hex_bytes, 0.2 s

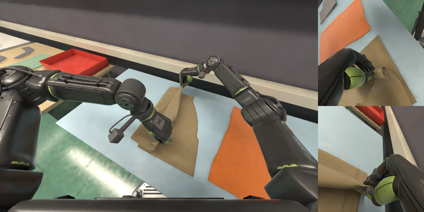R 150 427 562, -16 98 9, -81 -18 56, 0, tips 16 31 124, 21 46 124, 4 46 125, -12 47 122, -27 48 109. L -11 399 181, -15 97 17, -91 -20 37, 0, tips 16 -57 121, 20 -71 125, 4 -70 125, -13 -65 122, -28 -68 109. Base. Head 0 49. Camera 1376, 0 75 66, 100 0 0

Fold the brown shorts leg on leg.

7FF7D68097DC7FD7FEFFF80080080080080080080080080080080080080080080080077B7A27C183D813FFF800800800800800800800800800800800800800800800800800800800800
